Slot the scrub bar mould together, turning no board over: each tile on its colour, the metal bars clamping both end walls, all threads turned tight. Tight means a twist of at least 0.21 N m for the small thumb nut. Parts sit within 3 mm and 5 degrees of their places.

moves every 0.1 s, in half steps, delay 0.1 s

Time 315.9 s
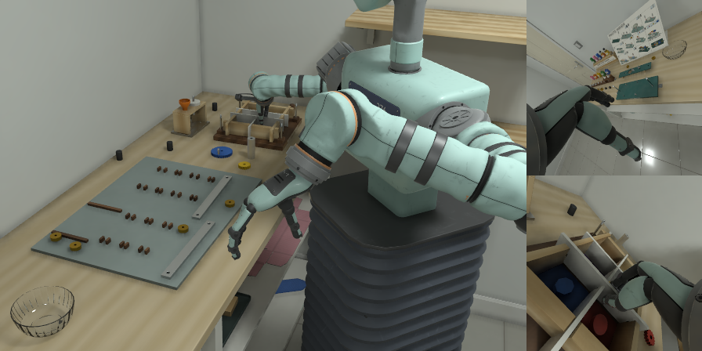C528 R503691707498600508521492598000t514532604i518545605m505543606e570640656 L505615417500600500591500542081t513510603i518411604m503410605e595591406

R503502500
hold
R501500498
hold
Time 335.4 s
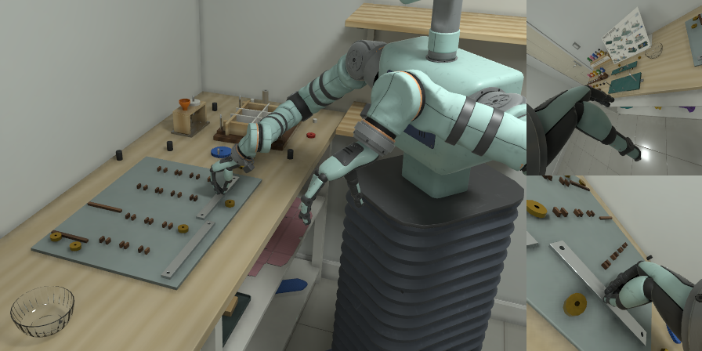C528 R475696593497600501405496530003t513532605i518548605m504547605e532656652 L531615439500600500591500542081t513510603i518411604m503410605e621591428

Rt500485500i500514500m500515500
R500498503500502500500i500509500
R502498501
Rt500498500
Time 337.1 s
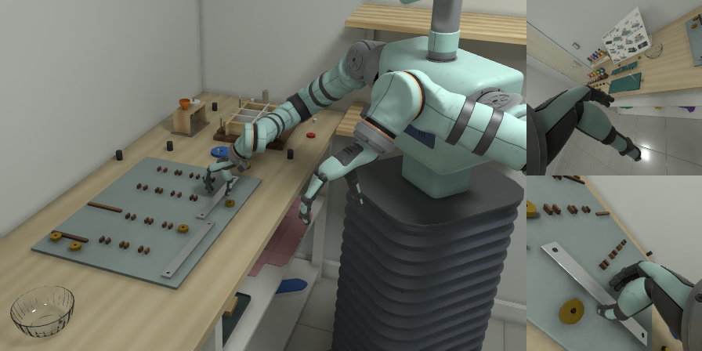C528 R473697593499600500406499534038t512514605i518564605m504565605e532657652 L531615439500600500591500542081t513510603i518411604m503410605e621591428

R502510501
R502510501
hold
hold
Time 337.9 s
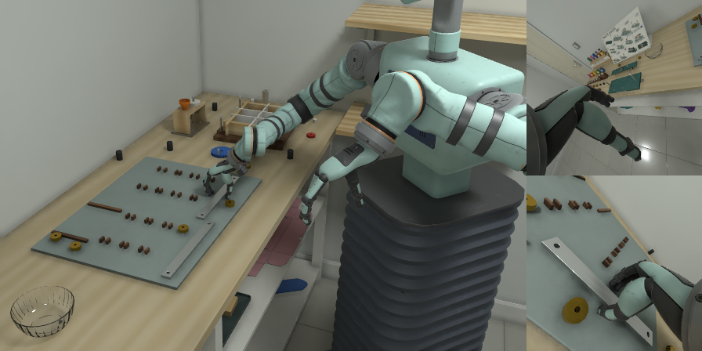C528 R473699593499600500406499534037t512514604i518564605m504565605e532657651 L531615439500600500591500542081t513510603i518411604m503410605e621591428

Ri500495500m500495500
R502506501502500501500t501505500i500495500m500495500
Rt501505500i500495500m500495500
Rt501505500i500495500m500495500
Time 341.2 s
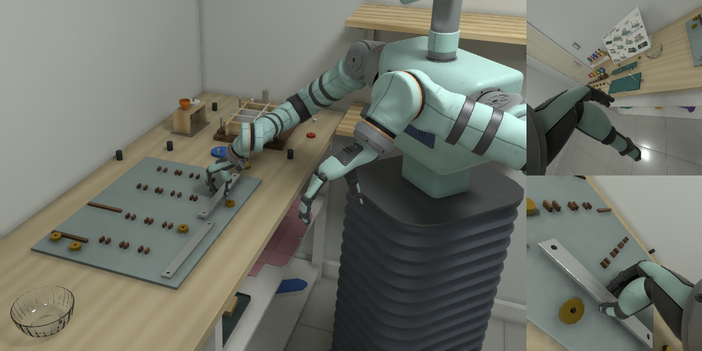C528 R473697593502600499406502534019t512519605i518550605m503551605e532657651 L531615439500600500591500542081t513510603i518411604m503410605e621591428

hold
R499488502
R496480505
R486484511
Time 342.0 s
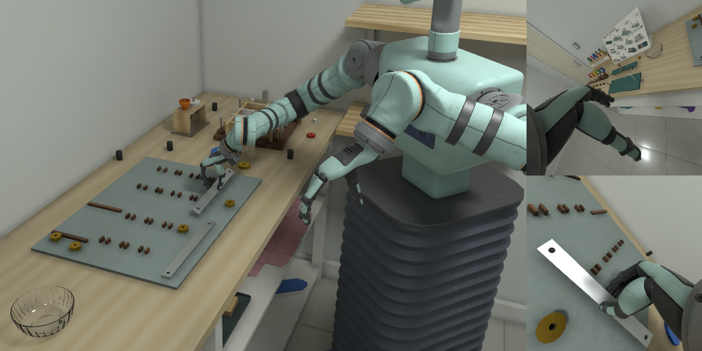C528 R467694598502600499406502535001t513531602i518543603m504547604e529652653 L531615439500600500591500542081t513510603i518411604m503410605e621591428

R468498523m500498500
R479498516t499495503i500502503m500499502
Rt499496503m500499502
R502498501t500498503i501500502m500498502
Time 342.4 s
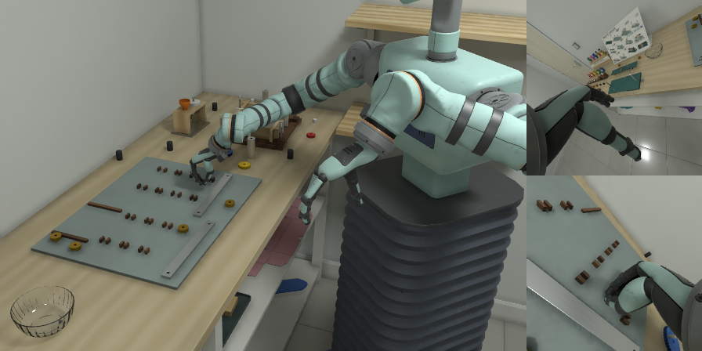C528 R461695602503600499406503535000t513531603i517544604m504545604e527650654 L531615439500600500591500542081t513510603i518411604m503410605e621591428

R502496501t500502501i500497500m500497500
Rt500501501i500501501m500497499
Rt500489502i500516503m501492491
R503498500t500476502i498528502m501489476
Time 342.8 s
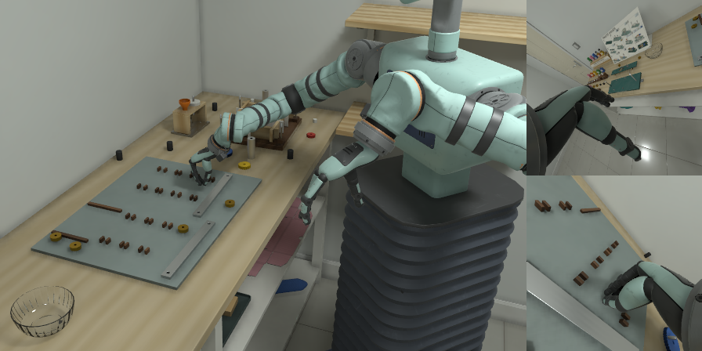C528 R461694602502600499406502535000t512531605i518545606m504542604e527650654 L531615439500600500591500542081t513510603i518411604m503410605e621591428

Rt501465499i498536499m501494464
Rt500469497i497529497m501501468
Ri496518497m501505482
Rt500489498i497511497
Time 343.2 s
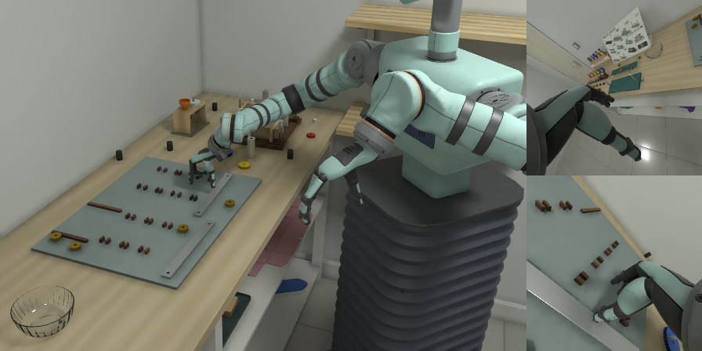C528 R461694602502600499406502535043t513500606i516578607m505533569e527650654 L531615439500600500591500542081t513510603i518411604m503410605e621591428

Rm500501498
hold
Rt500503501i500496501
R507496498t500508501i500491496
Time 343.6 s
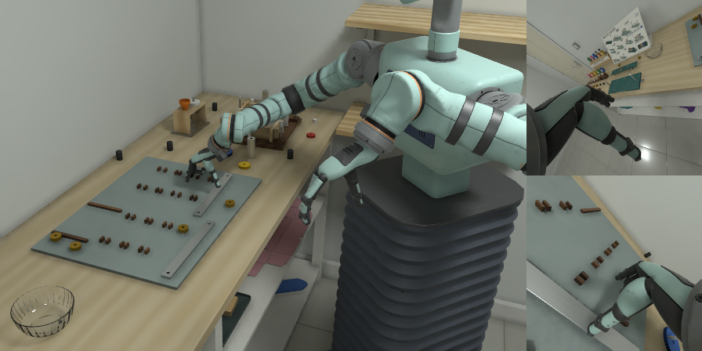C528 R461694602502600499406502535058t513490603i513586605m505536563e527650654 L531615439500600500591500542081t513510603i518411604m503410605e621591428

R512496494500498500500t500511498i500488491
R516496493t500513491i500490488
R516496493500498503500t500511488i500491489
R513498493500498503500t500510489i500491494
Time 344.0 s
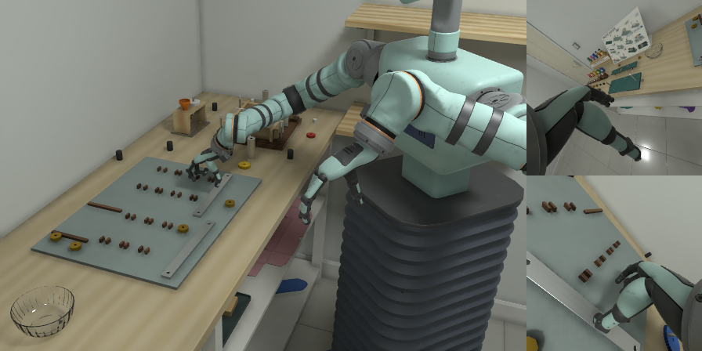C528 R464694600502600499406502534035t513505597i513570594m505536563e528651654 L531615439500600500591500542081t513510603i518411604m503410605e621591428

R513498493500498500500t500510493i500497497
R515496494500498500500t500504497i500498499
R516496493i500498500
R515496491502496501500t500501500i500499500
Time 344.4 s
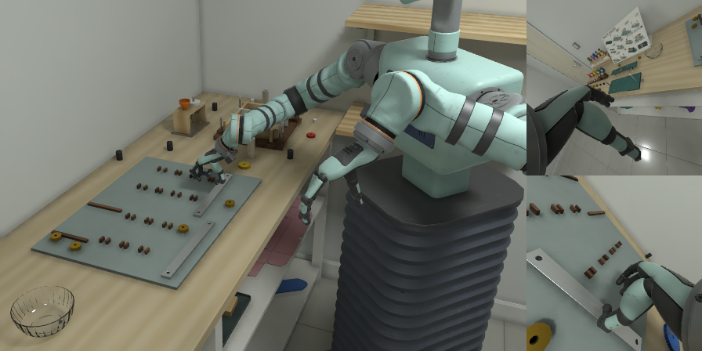C528 R466694598501600500405501533025t513513591i513565592m505536563e529652654 L531615439500600500591500542081t513510603i518411604m503410605e621591428

R513496493t501505499i501496499m500500499
R513496493499498502500t500502500i500499500m500501500
R513498493499498502500t500503499i500496499m500500499
Rt500506499i501493498m500500497
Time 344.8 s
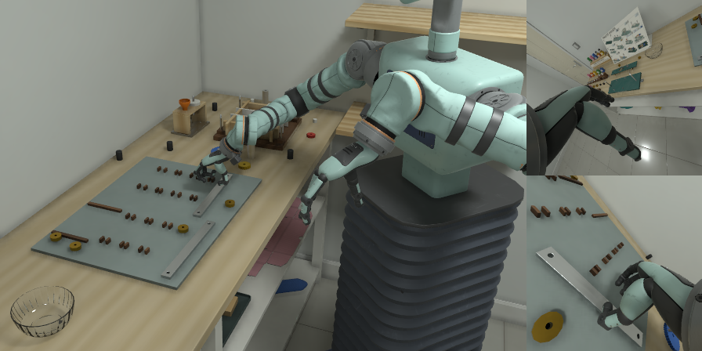C528 R469694596500600500405500530021t513516590i514563591m505537562e530653654 L531615439500600500591500542081t513510603i518411604m503410605e621591428

Rt500499500i500501500m500500501
Rm500500501
hold
hold
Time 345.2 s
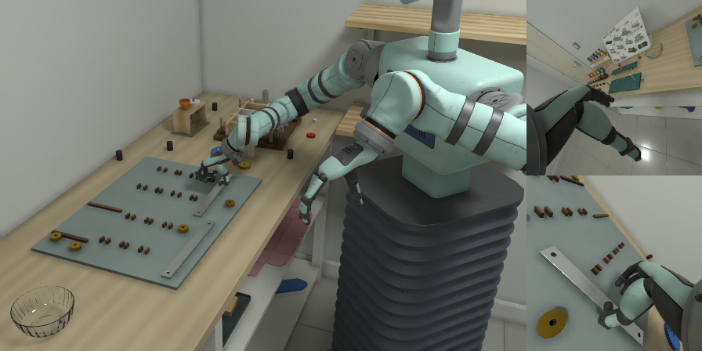C528 R469694596500600500405500530022t513515590i514563591m505536562e530653654 L531615439500600500591500542081t513510603i518411604m503410605e621591428

hold
R503510503
R503526503
R504528501
R503524503
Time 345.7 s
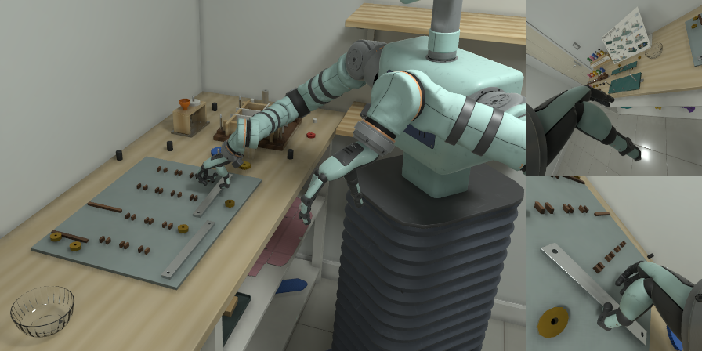C528 R469697596500600500405500530022t513515590i514564591m505536562e531654654 L531615439500600500591500542081t513510603i518411604m503410605e621591428

R502518501
R502514501
hold
hold
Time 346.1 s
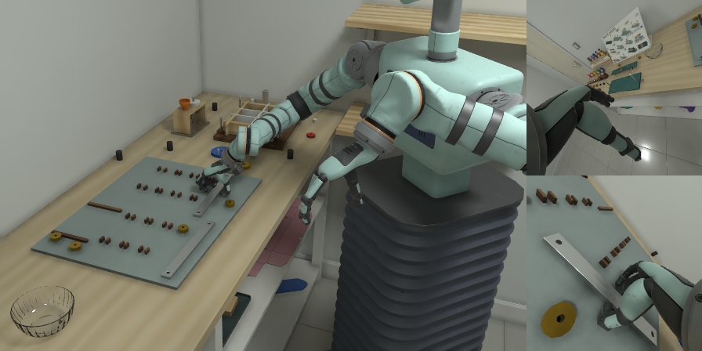C528 R470702597500600500405500530022t513515590i514564591m505536562e532655653 L531615439500600500591500542081t513510603i518411604m503410605e621591428

hold
hold
R503498500
R503500500
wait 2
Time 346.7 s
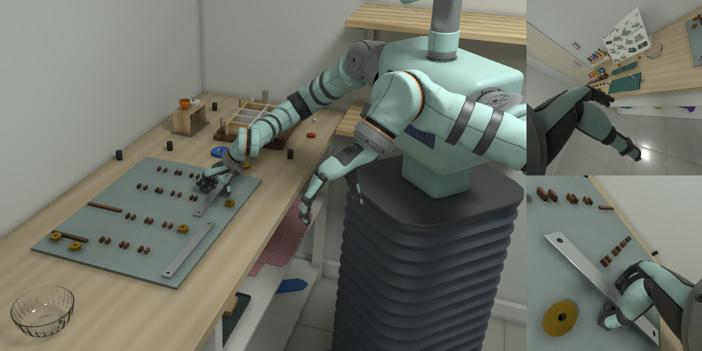C528 R470703597500600500405500530022t513515590i514564591m505536562e532655653 L531615439500600500591500542081t513510603i518411604m503410605e621591428

R502500501
hold
hold
hold
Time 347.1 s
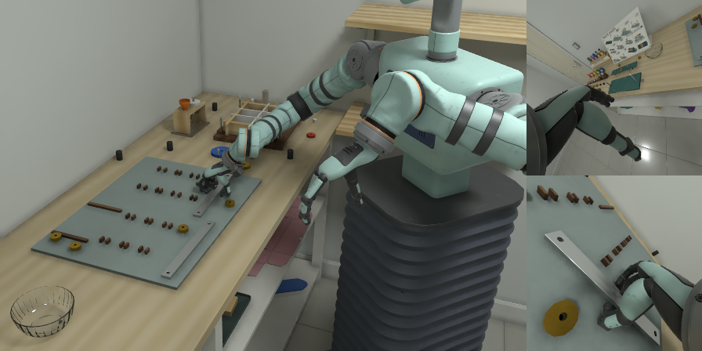C528 R470703597500600500405500530022t513515590i514564591m505536562e532656653 L531615439500600500591500542081t513510603i518411604m503410605e621591428

Rt501504500i501495500
hold
hold
Rt500503500i500495500
hold
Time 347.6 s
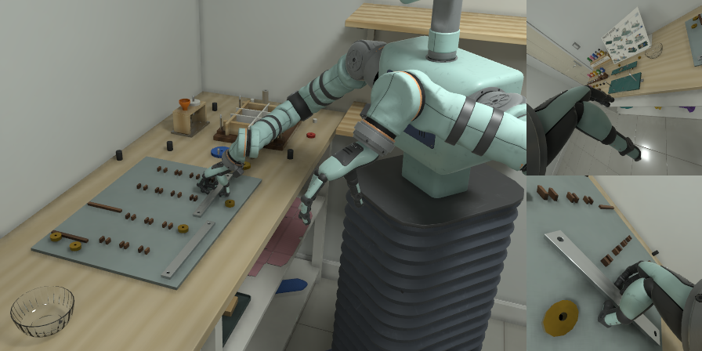C528 R470703597500600500405500530016t514519590i514558591m505536562e532656653 L531615439500600500591500542081t513510603i518411604m503410605e621591428

Rt500502500i500496500
Rt501503500i500501500
hold
Rt500500499i500499500
R500498500t500503498i501494498m500500499
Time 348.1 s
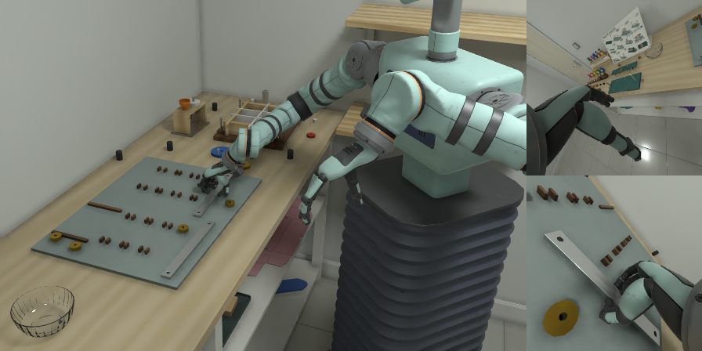C528 R470703597500600500405500530012t514522590i514557591m505536562e532656653 L531615439500600500591500542081t513510603i518411604m503410605e621591428

Rt500506498i501491497m500500497
R502498501t501508497i502491496
R502498501t501509498i502491497m500500497
R502500501t501509497m500500497
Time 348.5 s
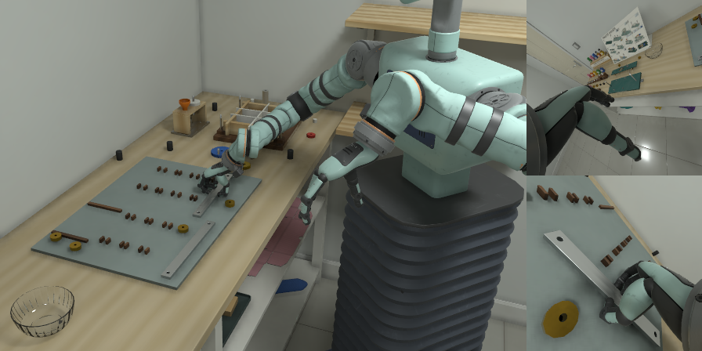C528 R470703597500600500405500530011t515522590i515555591m505536559e532656653 L531615439500600500591500542081t513510603i518411604m503410605e621591428

hold
R502500501m500500497
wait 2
Rm500500498
R502498501
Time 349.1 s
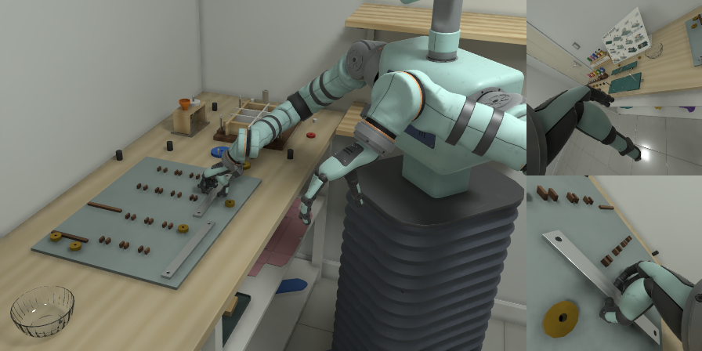C528 R470703596500600500405500530010t515523590i516555591m505537554e532656653 L531615439500600500591500542081t513510603i518411604m503410605e621591428

hold
R502500501m500501499
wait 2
R502496501
R502494501
R502490501
R502484501
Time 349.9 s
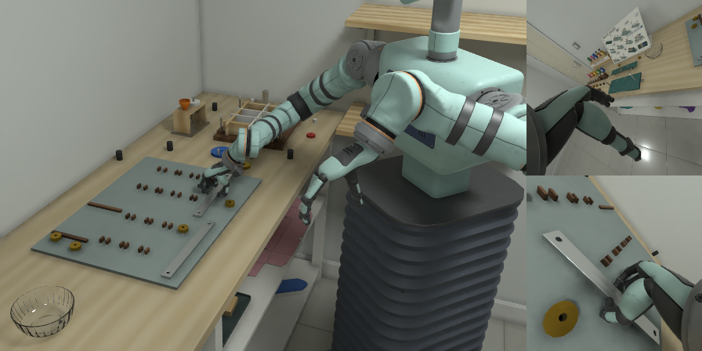C528 R470703597500600500405500530011t515523590i516555592m505538553e532656653 L531615439500600500591500542081t513510603i518411604m503410605e621591428

R502482501
R503482500
R502482501
R502484501
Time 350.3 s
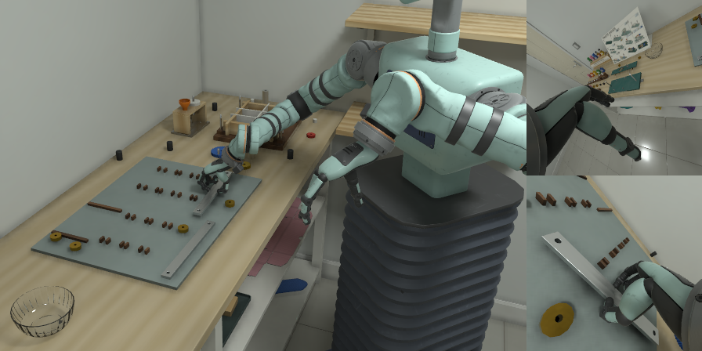C528 R470700597500600500405500530011t515523591i516555592m505538553e532655654 L531615439500600500591500542081t513510603i518411604m503410605e621591428

hold
hold
hold
hold
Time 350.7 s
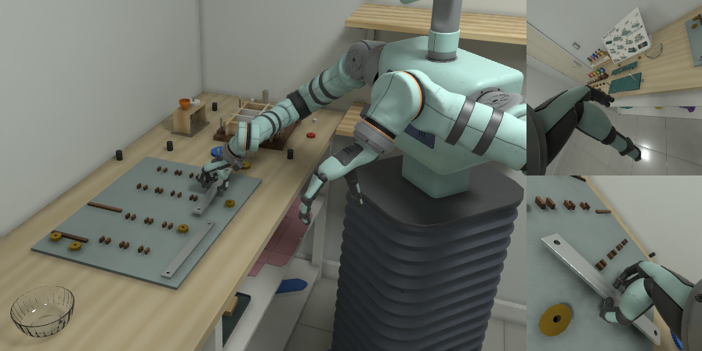C528 R470698597500600500405500530011t515523591i516555592m505538553e532655654 L531615439500600500591500542081t513510603i518411604m503410605e621591428

hold
R500490500
R500486500
R502482501
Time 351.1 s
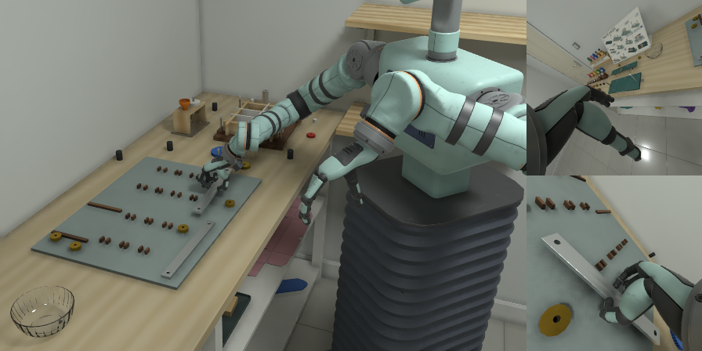C528 R469697597500600500405500530011t515523591i516555592m505538553e532654654 L531615439500600500591500542081t513510603i518411604m503410605e621591428

R503480503
R502478501
R503478500
R503480500
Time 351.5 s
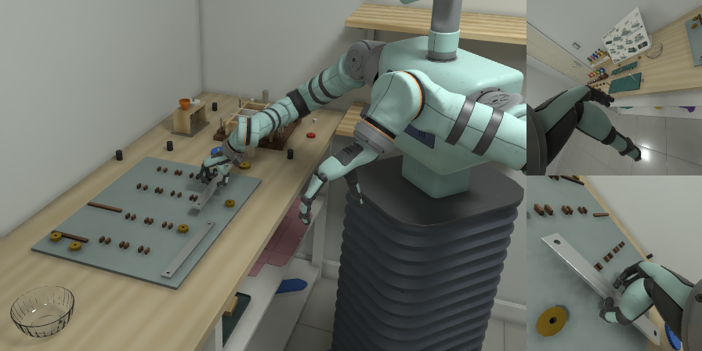C528 R470694597500600500405500530011t515523591i516555592m505538553e531654654 L531615439500600500591500542081t513510603i518411604m503410605e621591428

R502482501
R502486501
hold
R502494501
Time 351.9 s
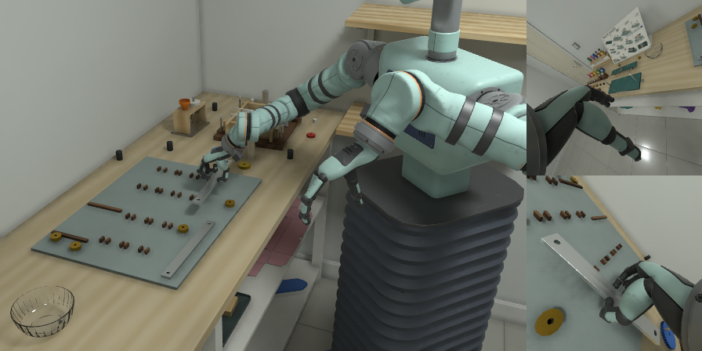C528 R470691597500600500405500530011t515523591i516555592m505538553e531653654 L531615439500600500591500542081t513510603i518411604m503410605e621591428

hold
hold
hold
hold
R502480501
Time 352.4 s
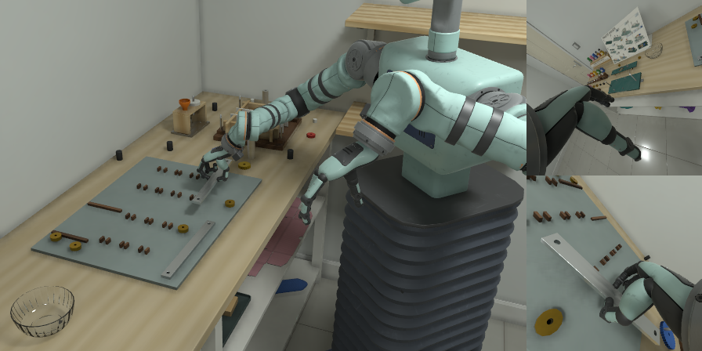C528 R470691597500600500405500530011t515523591i516555592m505538553e531653654 L531615439500600500591500542081t513510603i518411604m503410605e621591428

R503462505
R509450528500508500500e498480519
R517446552500518500500e508474532
R524460579500524500500
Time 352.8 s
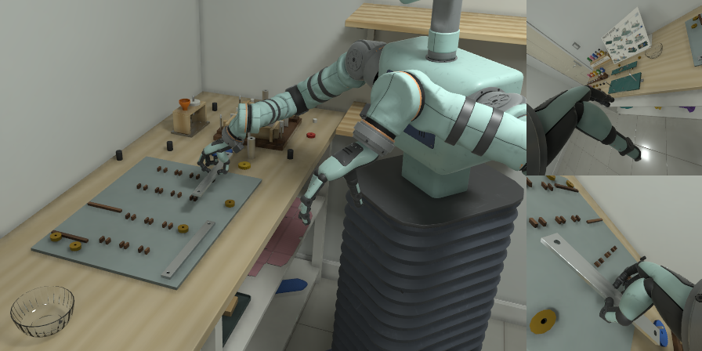C528 R471683601500600500406500534011t515523591i516555592m505538553e531649658 L531615439500600500591500542081t513510603i518411604m503410605e621591428

R527476597498530499500
R529488604498534499500
R529496604500534500500
R529498604500534500500
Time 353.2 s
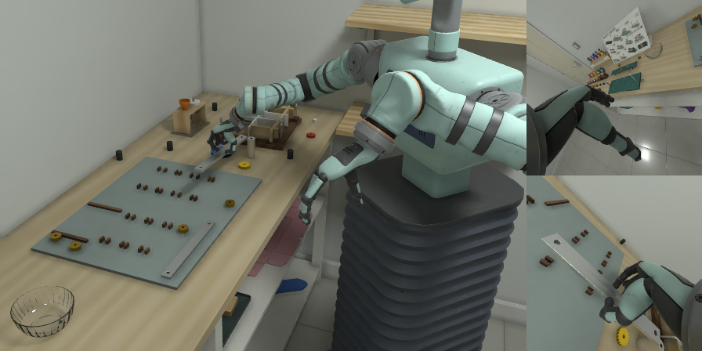C528 R476679621500600498416501555011t515523591i516555592m505538553e542643671 L531615440500600500591500542081t513510603i518411604m503410605e621591428

R529498604498534499500
R531498605500534500500t502508496m500500499
R531498605500534500500
R531498605500534500500
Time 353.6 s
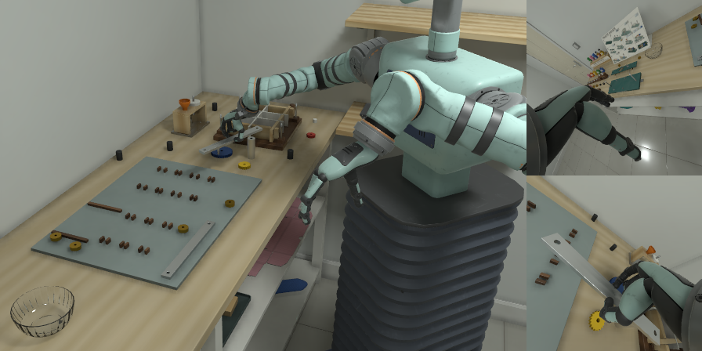C528 R483679644499600497433502574011t516523591i516555592m505538553e556637680 L531615439500600500591500542081t513510603i518411604m503410605e621591428

R532498603500534500500
R532498603500534500500
R531498605500534500500
R531498605501534498500
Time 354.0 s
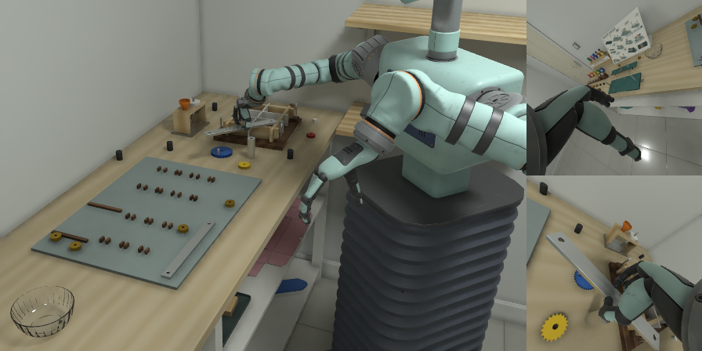C528 R488679663498600496450503587011t516523591i516555592m505537552e565635683 L531615440500600500591500542081t513510603i518411604m503410605e621591428

R531498605501534498500
R531498605500534500500
R532496603500534500500
R532496603500534500500
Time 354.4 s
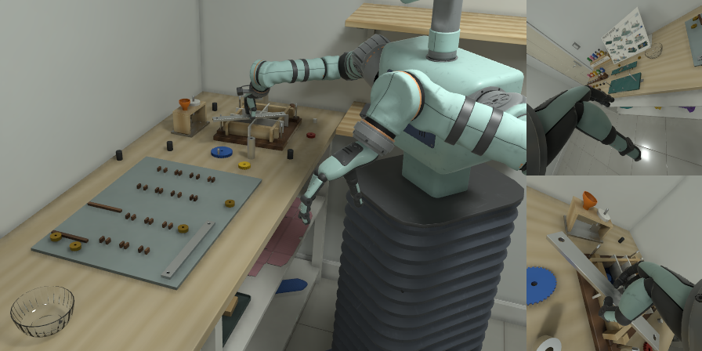C528 R495679689498600495477504597011t516523591i516555592m505537552e575633685 L531615440500600500591500542081t513510603i518411604m503410605e621591428

R532498603500534500500
R533498605500534500500
R532496603500534500500
R532496603500534500500
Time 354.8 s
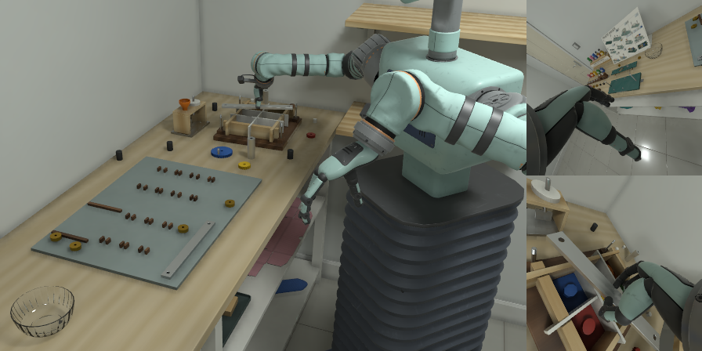C528 R500679709497600494499506600011t516523591i516555592m505537552e577633685 L531615440500600500591500542081t513510603i518411604m503410605e621591428

R530496602500534500500
R528498590500530500500
R525502574500524500500
R516506549503516500500
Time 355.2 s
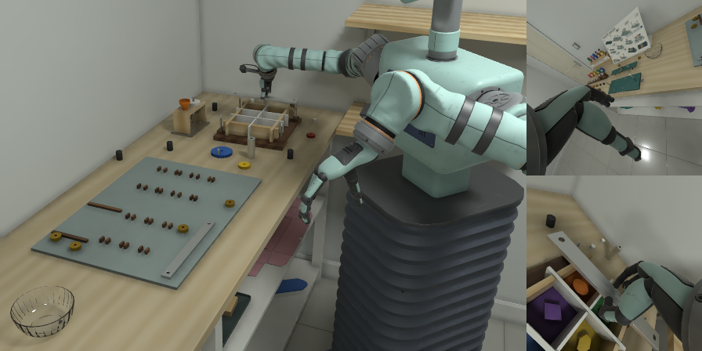C528 R507679732495600493525508596011t516523590i516555592m505537552e572631685 L531615440500600500591500542081t513510603i518411604m503410605e621591428

R513510526503510500500
R507506511
hold
hold
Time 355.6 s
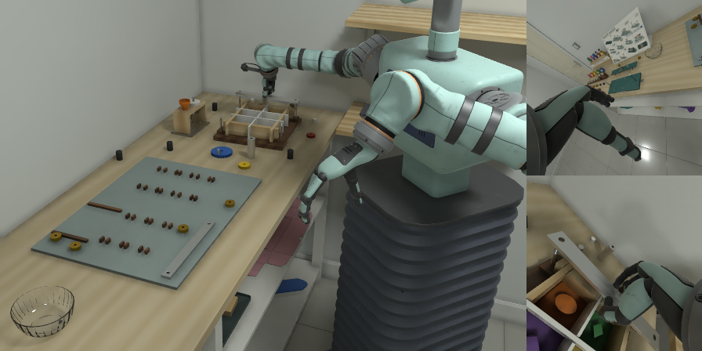C528 R508681738495600494531507595011t516523590i516555592m505537552e571632685 L531615440500600500591500542081t513510603i518411604m503410605e621591428

hold
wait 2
Rt500508497i501490495
hold
hold
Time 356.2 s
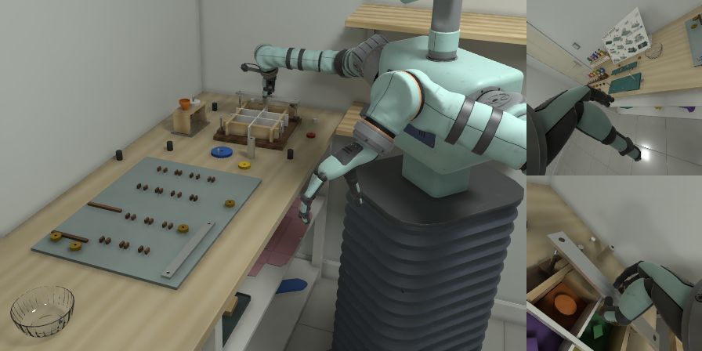C528 R508681738495600494531507595011t516523591i515555592m505537552e571632685 L531615440500600500591500542081t513510603i518411604m503410605e621591428

hold
hold
R503494497
hold
hold
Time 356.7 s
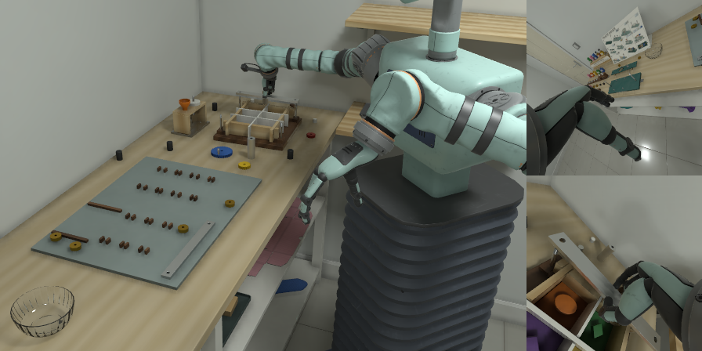C528 R508681738495600494531507595011t516523591i515554592m505537552e571632685 L531615440500600500591500542081t513510603i518411604m503410605e621591428

hold
R504496498499496502500
R504496498497492503500
R504496501499492504500t499509496
R504498501499492504500
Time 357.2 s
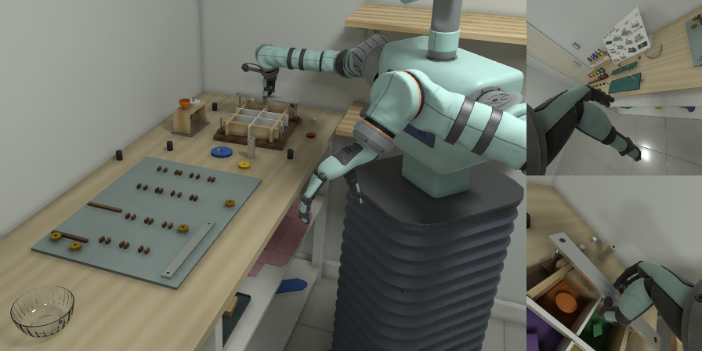C528 R509682737494600493528508596011t516523591i515554592m505537552e573632685 L531615440500600500591500542081t513510603i518411604m503410605e621591428

R504500498497492503500
R504500498499494502500
hold
R503498500
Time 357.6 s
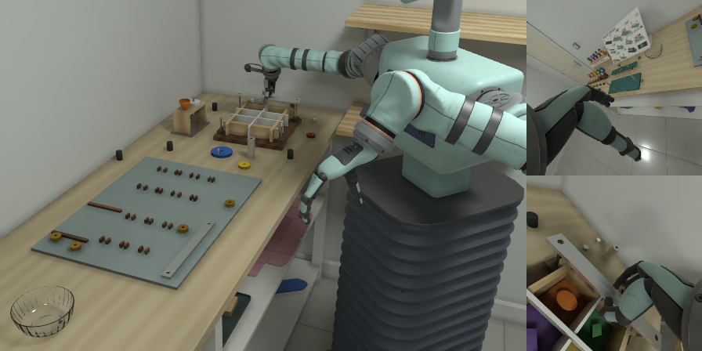C528 R509682738493599492523509597011t516523591i515554592m505537552e574632685 L531615440500600500591500542081t513510603i518411604m503410605e621591428

hold
hold
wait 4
R502496501500502503500
R502496501500504503500
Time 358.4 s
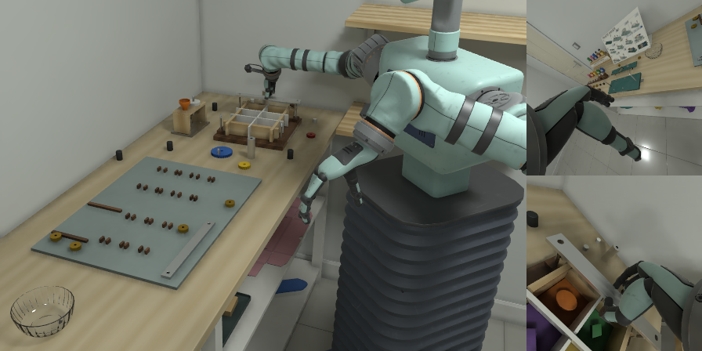C528 R509683738493599492523510597011t516523591i515554592m505537552e574632685 L531615440500600500591500542081t513510603i518411604m503410605e621591428

R503496500500504500500
hold
R501496498
hold
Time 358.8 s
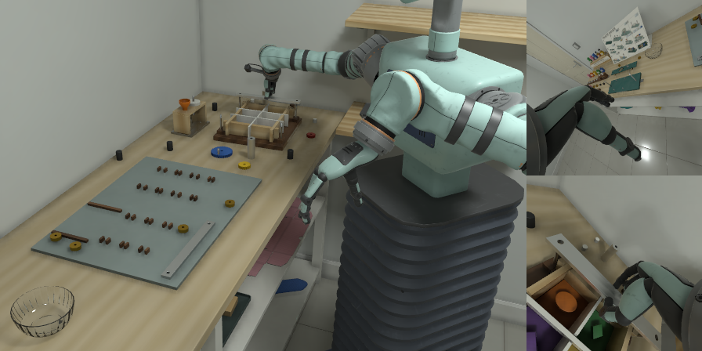C528 R509683738492599492525510596011t516523591i515554592m505537552e574632685 L531615440500600500591500542081t513510603i518411604m503410605e621591428

hold
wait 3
R503496500502500501500
R501500498
R501502498
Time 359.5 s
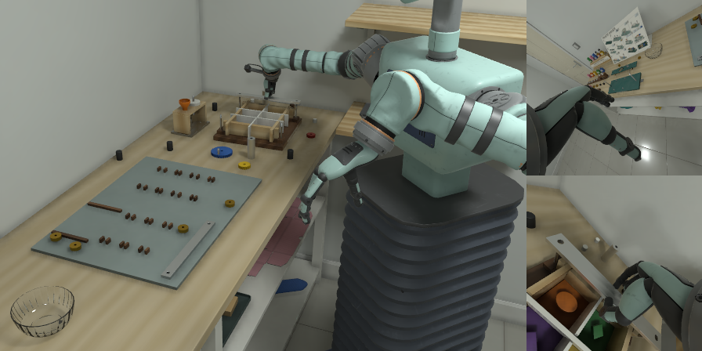C528 R509683738492599493525509596011t516523591i515554592m505537552e574633685 L531615440500600500591500542081t513510603i518411604m503410605e621591428

R503504500
hold
hold
R501496498
